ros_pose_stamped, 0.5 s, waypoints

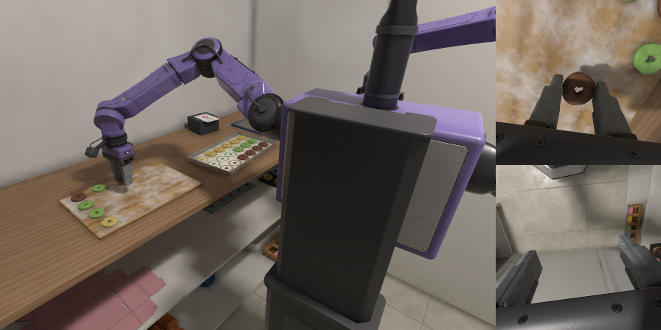R 354 56 267, 0 0 -100, 0 100 0, 94. L -108 681 60, 0 1 -100, -1 100 1, 38. Base. Camera -547 -98 534, 74 50 -46, 57 -82 2
right_pose: {position: {x: 0.3544, y: 0.0557, z: 0.2670}, orientation: {x: 0.000, y: 1.000, z: 0.000, w: 0.000}}
right_gripper: {position: 0.0940}
left_pose: {position: {x: -0.1081, y: 0.6811, z: 0.0604}, orientation: {x: -0.006, y: 1.000, z: 0.004, w: 0.002}}
left_gripper: {position: 0.0376}
base: {forward: 0.0000, left: 0.0000, turn_left: 0.000}

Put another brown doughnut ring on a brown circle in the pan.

right_pose: {position: {x: 0.3547, y: 0.0557, z: 0.2669}, orientation: {x: 0.000, y: 1.000, z: 0.000, w: 0.000}}
left_pose: {position: {x: 0.1036, y: 0.5973, z: 0.0654}, orientation: {x: -0.005, y: 1.000, z: 0.001, w: 0.002}}
left_gripper: {position: 0.0365}
base: {forward: -0.0001, left: 0.0000, turn_left: 0.000}
